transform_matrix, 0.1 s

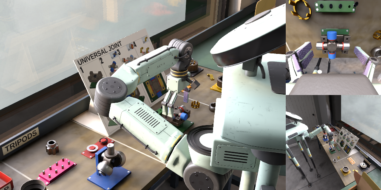R 367 -458 88, 0 0 -100, -43 -90 0, 116. Base. Camera 236 847 876, 17 -86 -49, -98 -20 0
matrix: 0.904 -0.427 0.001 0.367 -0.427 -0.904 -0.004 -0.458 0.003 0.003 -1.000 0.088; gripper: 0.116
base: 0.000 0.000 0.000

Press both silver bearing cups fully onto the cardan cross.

matrix: 0.904 -0.427 0.001 0.368 -0.427 -0.904 -0.005 -0.457 0.003 0.004 -1.000 0.072; gripper: 0.106
